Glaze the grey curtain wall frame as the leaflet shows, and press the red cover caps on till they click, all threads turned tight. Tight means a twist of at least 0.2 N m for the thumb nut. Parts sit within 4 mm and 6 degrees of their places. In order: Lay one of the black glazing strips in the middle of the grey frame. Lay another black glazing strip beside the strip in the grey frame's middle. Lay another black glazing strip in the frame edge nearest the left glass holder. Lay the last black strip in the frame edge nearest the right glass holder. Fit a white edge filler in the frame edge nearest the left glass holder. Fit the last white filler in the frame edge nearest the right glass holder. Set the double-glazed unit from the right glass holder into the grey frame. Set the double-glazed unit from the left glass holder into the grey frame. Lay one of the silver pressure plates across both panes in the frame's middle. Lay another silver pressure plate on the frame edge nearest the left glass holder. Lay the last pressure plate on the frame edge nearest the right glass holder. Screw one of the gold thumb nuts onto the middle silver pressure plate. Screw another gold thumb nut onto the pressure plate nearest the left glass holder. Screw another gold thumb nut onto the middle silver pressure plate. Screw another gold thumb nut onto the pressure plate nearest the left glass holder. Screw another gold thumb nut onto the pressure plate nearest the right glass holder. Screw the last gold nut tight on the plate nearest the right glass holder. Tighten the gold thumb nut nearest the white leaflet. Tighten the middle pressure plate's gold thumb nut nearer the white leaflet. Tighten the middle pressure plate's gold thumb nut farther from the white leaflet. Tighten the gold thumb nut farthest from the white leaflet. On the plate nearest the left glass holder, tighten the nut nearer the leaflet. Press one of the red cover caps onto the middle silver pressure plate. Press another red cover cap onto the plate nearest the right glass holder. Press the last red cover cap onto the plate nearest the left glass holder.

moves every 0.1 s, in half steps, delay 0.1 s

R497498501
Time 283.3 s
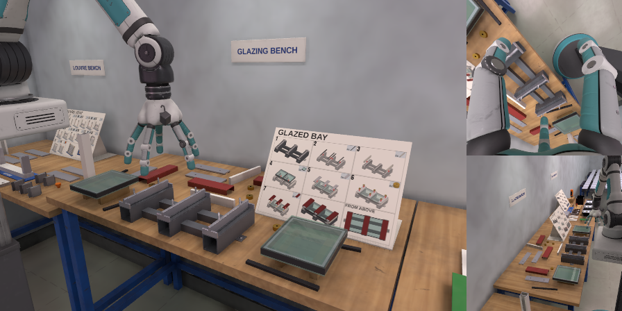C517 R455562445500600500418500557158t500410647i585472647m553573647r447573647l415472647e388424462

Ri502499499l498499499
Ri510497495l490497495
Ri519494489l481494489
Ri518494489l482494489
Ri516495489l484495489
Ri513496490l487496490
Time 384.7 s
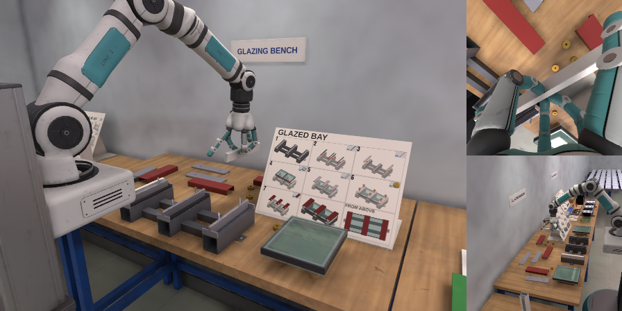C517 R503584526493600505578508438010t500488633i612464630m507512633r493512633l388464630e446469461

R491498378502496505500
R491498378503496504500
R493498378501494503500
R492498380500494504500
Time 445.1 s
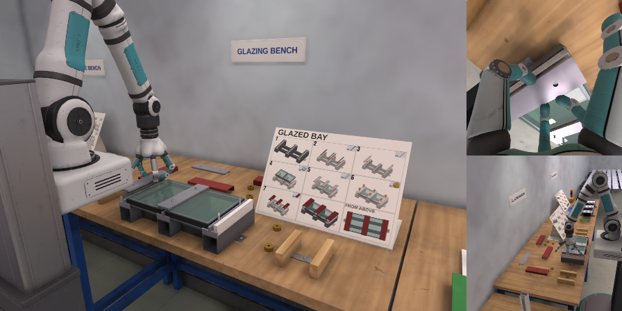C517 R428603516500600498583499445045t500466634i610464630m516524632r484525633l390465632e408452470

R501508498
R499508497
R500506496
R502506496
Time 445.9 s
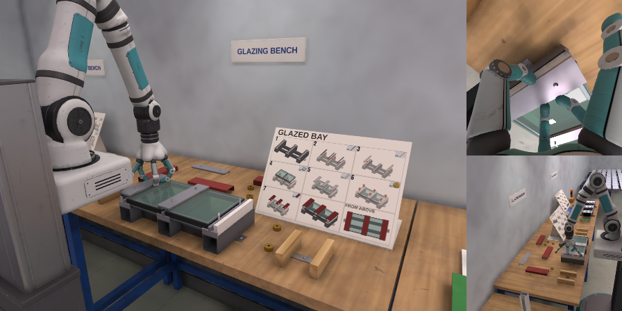C517 R428606516500600498583499445045t500466634i610464630m516524632r484525633l390465632e409453473

hold
R499498497
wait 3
R502498496t500510495m498493497r503492496l497499497
Rt500503498i501500500m499498499r501497499l499500499
Rt500500501i500501500m500501500r499500500l500500501
Rt500499501i499500500r500501500l500500501
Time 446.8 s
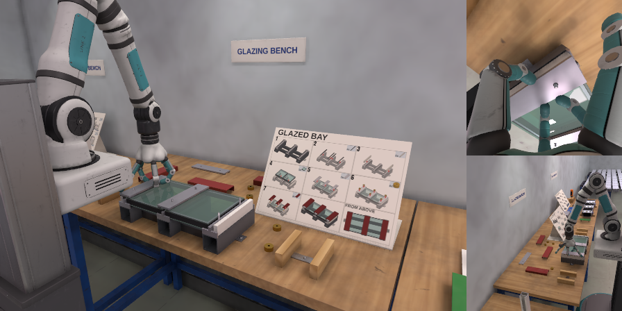C517 R428607516500600498583499445046t500466634i611464630m516524632r484525633l390465632e410454474

Rt500499502m501501500r499501500
hold
Rt500497504m502502502r498502502
Rt500495505i503499499m506506508r494507508l499499499
Rt500497504i501500500r495506507l498499498
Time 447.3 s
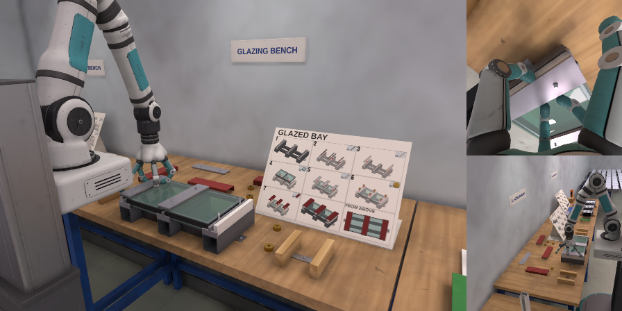C517 R428607516500600498583499445050t500463637i608465632m517526633r482527634l391465633e410454474

Rt500500502i503499499r496504505l497499497
Rt500502499i502500499m505504504r496503504
Rt500502498i502499498m506505504r496503503
Rm506505504r496504503l497499497
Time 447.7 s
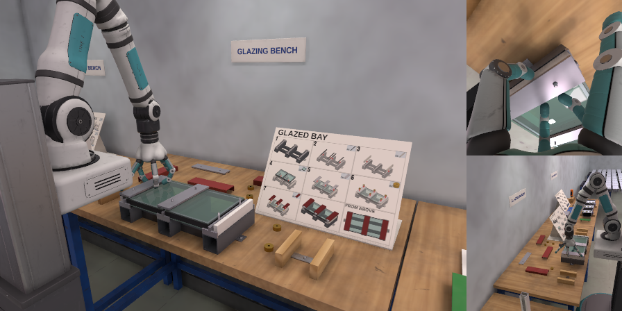C517 R428606516500600498583498445056t500461641i612463630m519528638r480529638l390464632e409454474

Ri502499498m506506504r495504503
Rt500500501m507506505r495504504
Ri504499496r495505504
R499504497i501500499m507507505
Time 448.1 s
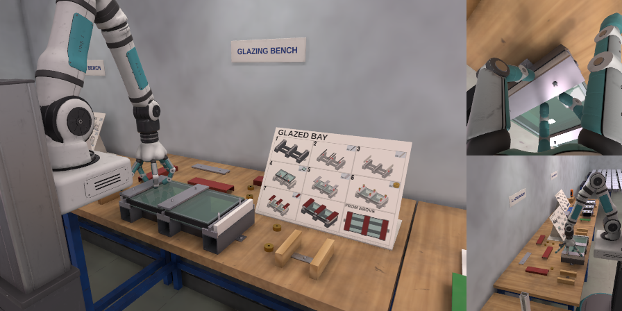C517 R428606516501600498583498445057t500462639i611464630m520529639r479530639l389464631e409453474

Rm507507504r495505503l497499497
R502500496
R504484500m507506503
R508466511501498503500
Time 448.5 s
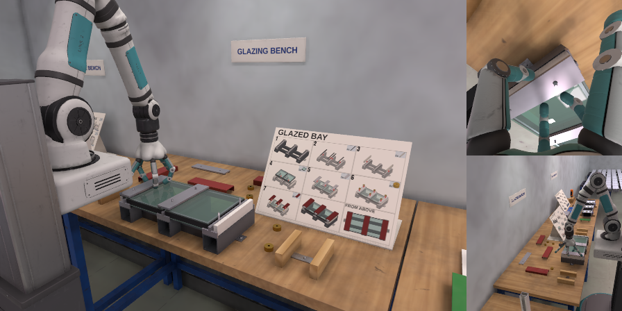C517 R428605516501600498583498445062t500462641i613463629m524531641r476532642l389464631e409453473

R524468547501486503500m499499499r502498499
R539480584501474503500m496496498r503497498
R548492606499464502500m495496498
R551496610502456501500m496497498r502498498
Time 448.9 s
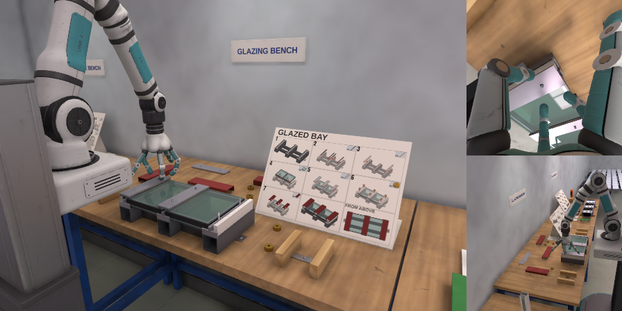C517 R433600525499600498588500453065t500462641i613463629m526534642r475533642l388464630e410454474

R551498610502450501500
R551498610502446501500
R549498609502442501500
R550498607503440499500
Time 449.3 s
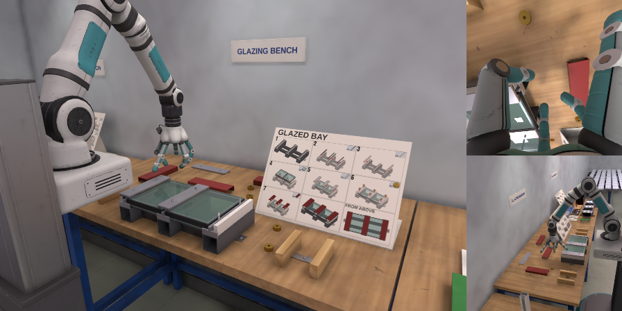C517 R444600550499600498599501488061t500462640i613463629m523531640r477531640l388464630e416462488

R552498608504438500500
R551498610504438502500
R551500610502440501500
R549504609503442499500
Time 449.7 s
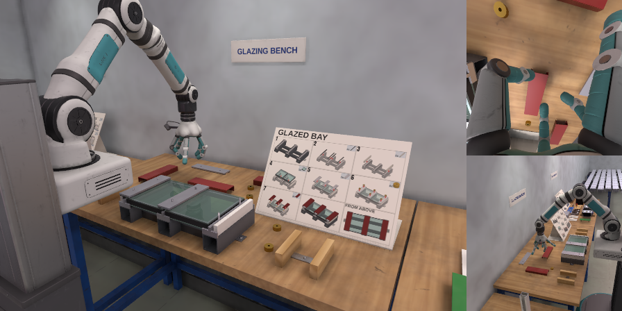C517 R454600574499600498595501533060t500462640i613463629m523531640r477531640l388464630e422474501

R547512603503446499500
R545520598503450499500
R540536586503458499500
R535550573504464500500
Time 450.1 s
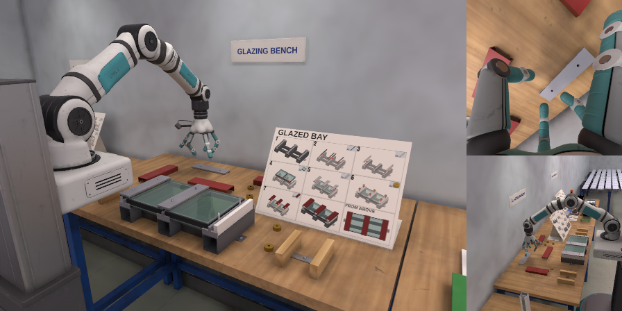C517 R464603596499600498574502567060t500462640i613463629m523531640r477531640l388464630e428493515

R527558553504472500500
R516556530503480499500
R505542512503488499500
R502518501
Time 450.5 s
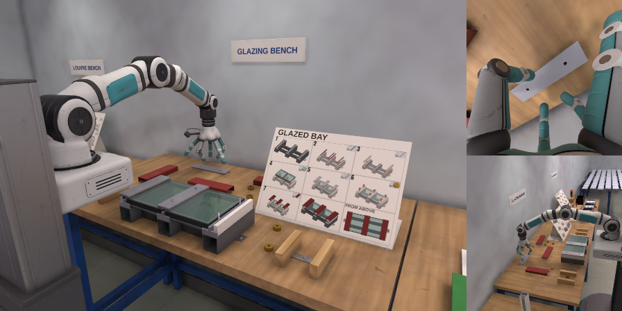C517 R470615609499600499557502582060t500462640i613463629m523531640r477531640l388464630e432515522

hold
hold
hold
R501518498
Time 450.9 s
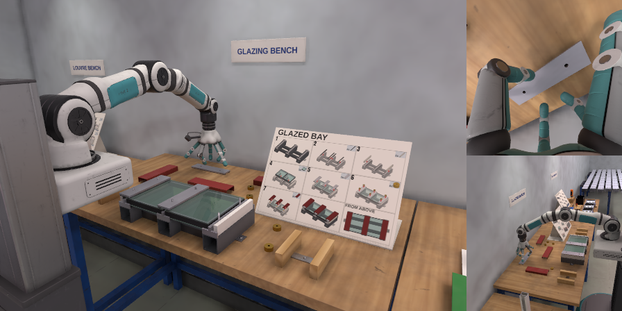C517 R470617609500600500556500583060t500462640i613463629m523531640r477531640l388464630e432516523

R501538498
R500548496
R502540496501498498500
R501522498
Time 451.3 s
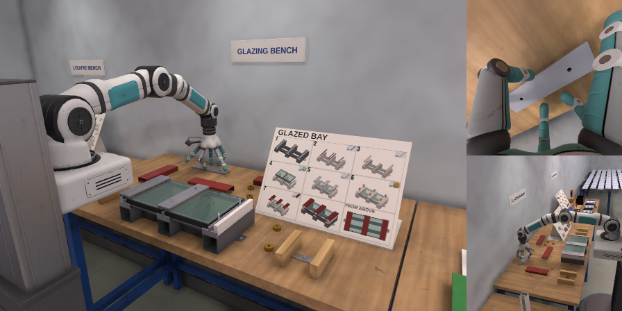C517 R470624609499600499556501583060t500462640i613463629m523531640r477531640l388464630e432521524

R499506497500500500500
hold
Rt500499500
Rt500501498m499498498r501499498l499499499
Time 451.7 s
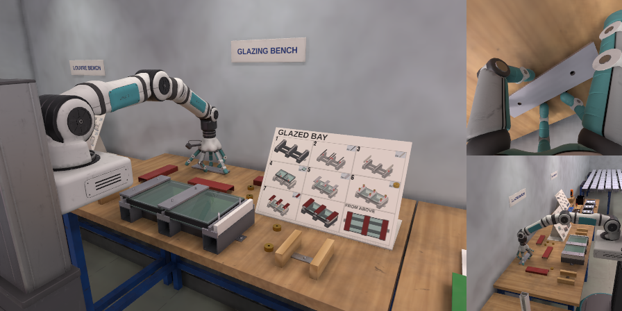C517 R470626609500600499555501583060t500462640i613463629m522531640r477531640l388464630e432524524

R500510496t500505494m497496494r503496494
R500512496m497496494
Rm497496495r503496495
Rt500501500m500499500r500499500
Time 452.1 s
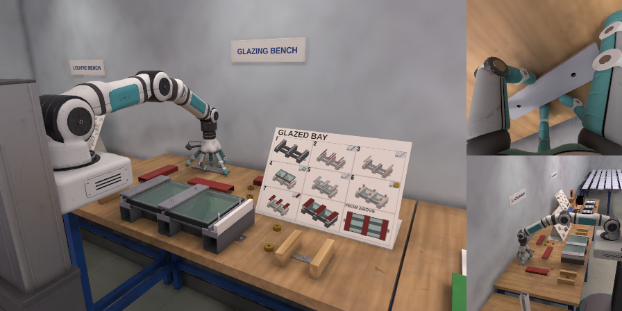C517 R470628609500600499555501583052t500466634i613463629m520528634r480528635l388463630e432524524

Rt500503503i498501502m498497499r503496499l501500501
Rt500509500i495502505m495493497r505493497l504501503
Rt500513497i494502505m493490495r507490495l507502506
Rt500513495i494502505l506502505
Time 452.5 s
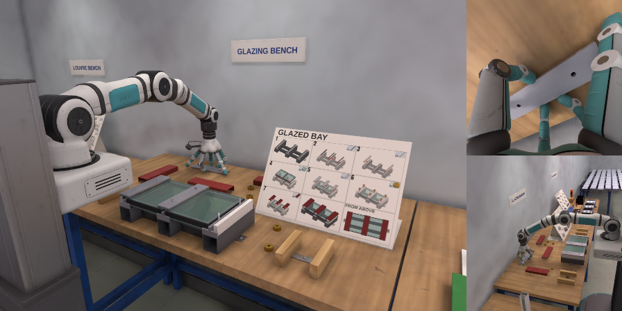C517 R470627609500600499555501583048t500466636i610464632m518526634r482526634l390464632e432524524

Rt500514492i494502505m494489493r506489493l506502505
Rt500515489i494502505m494489493r506489493l506502505
Ri503499497l496499497
Rt500512492l496499497
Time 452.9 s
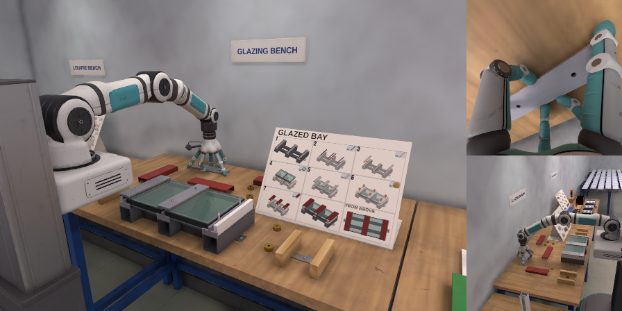C517 R470628609500600499555501583046t500467635i605466636m517525633r483525633l396466637e432525524

Rt500512493m495489494l496500497
Ri504499497l496500497
Rl496499497
hold
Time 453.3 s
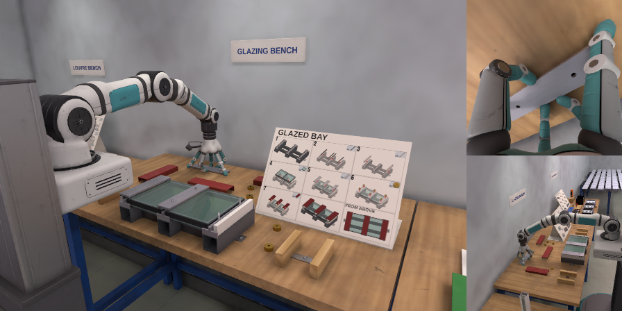C517 R470628609499600499555501583046t500467634i606465635m517525633r483525633l391465633e432524524

Rt500512494i504499497r505489494l497498497
hold
hold
hold
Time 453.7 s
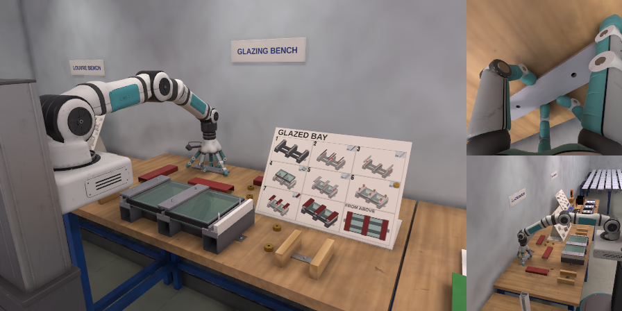C517 R470628609500600499555501583046t500467634i610465632m517525633r483525633l387463629e432524524

R499474497
R499446497500498500500
R501412498503492499500
R502394492500484500500
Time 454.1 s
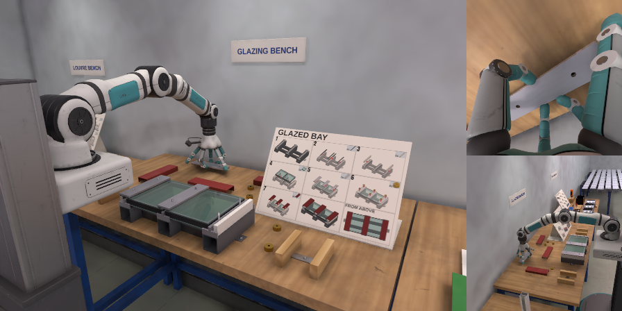C517 R470621609500600499554501584046t500466634i611464631m517524633r483524633l387463629e432520523

R504392464500478500500
R508410430500474500500
R513436402500470500500
R514460386499466502500
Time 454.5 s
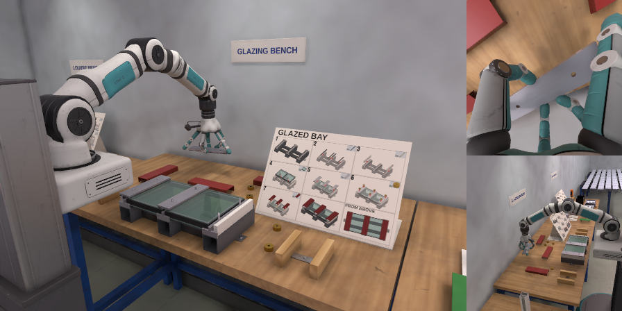C517 R471601600501600500539500592046t500466634i611464631m517524633r483524633l387463629e431500517

R513478379499464502500
R513488377498462499500
R513494375498460499500
R513496375497460501500
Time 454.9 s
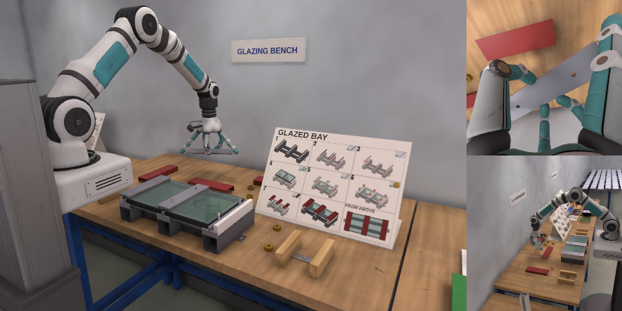C517 R474597574501600500512500599046t500466634i611464631m517524633r483524633l387463629e431479503

R514498376499458502500
R514498376500458500500
R514498376498456499500
R514498377498456499500
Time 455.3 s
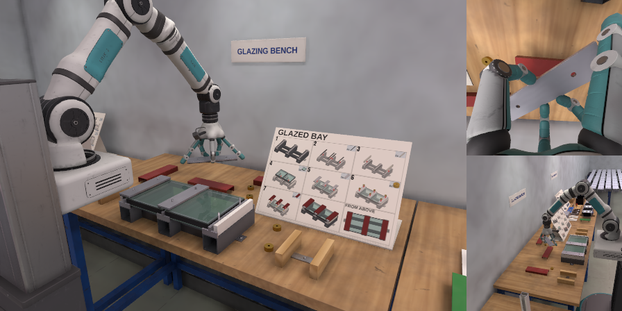C517 R477597548500600501481499598046t500466634i611464631m517524633r483524633l387463629e430468489

R514498377497458501500
R514498377497458501500
R514498377498458499500
R514498377500460500500
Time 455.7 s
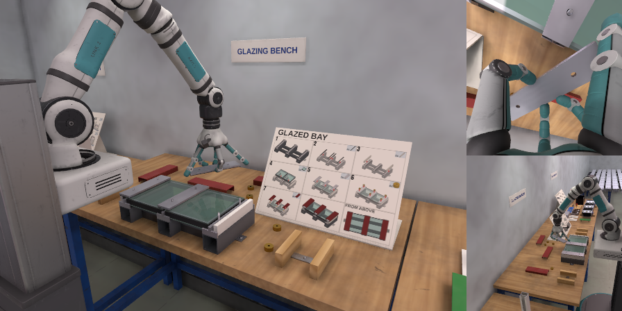C517 R480597522500600500451500587046t500466634i611464631m517524633r483524633l387463629e430460476

R514496377500462500500
R514498377498464499500
R514498377498466499500
R514498377498468499500
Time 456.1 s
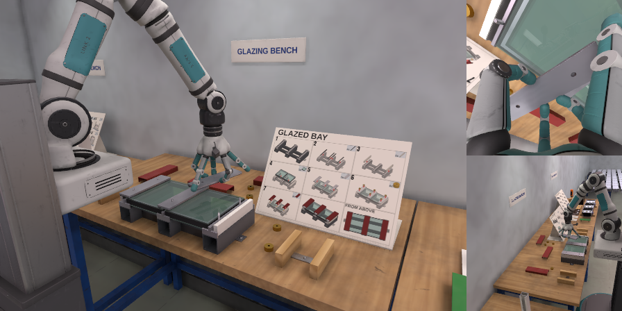C517 R483597496500600501429500571046t500466634i611464631m517524633r483524633l387463629e428456464

R512500381498472499500
R511504387497478501500
R511506410498484499500
R507508436498490499500
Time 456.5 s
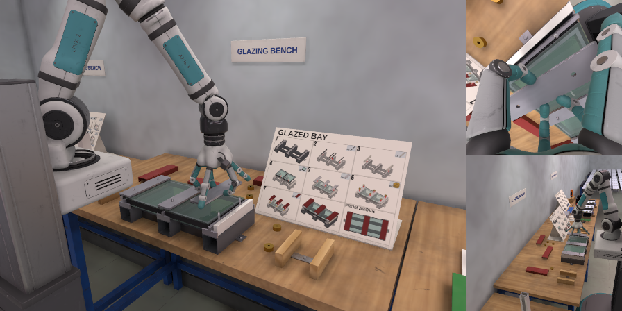C517 R486598471500600501417499556046t500466634i611464631m517524633r483524633l387463629e428454454

R503504466
hold
hold
hold
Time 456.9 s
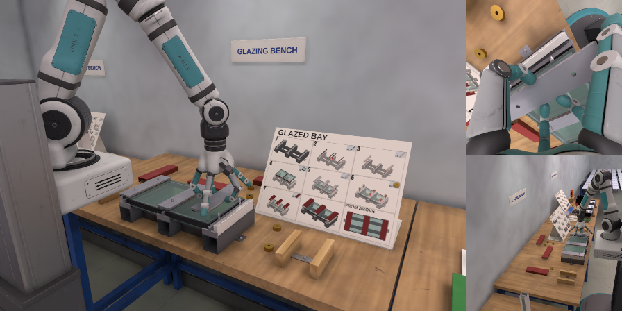C517 R486599465500600500416500554046t500466635i611464631m517524633r483524633l387463629e429454451

hold
hold
R498500499
R497500501
hold
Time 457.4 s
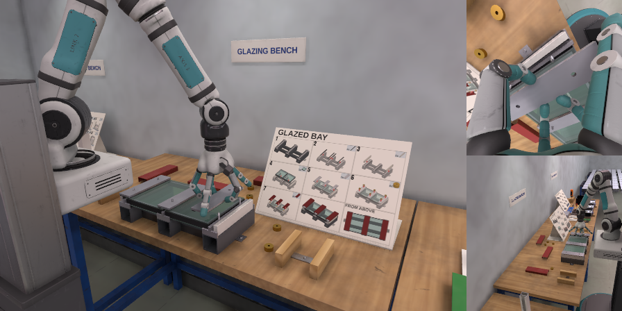C517 R486599465500600500416500554046t500466635i611464631m517524633r483524633l387463629e429454451

R500498500
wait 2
R519502498
R538506496499500497500
R538512496
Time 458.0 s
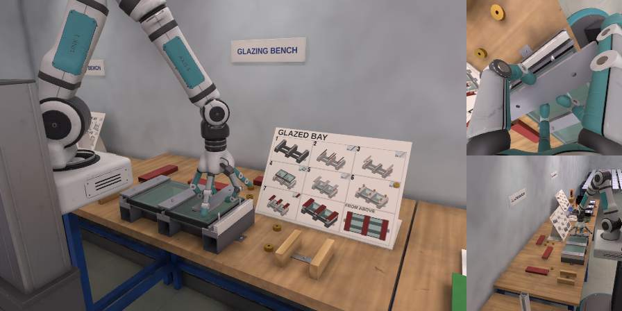C517 R488600465500600500416500554046t500466635i611464631m517524633r483524633l387463629e430454452

R527516495498500499500
R513510497
R503502499
hold
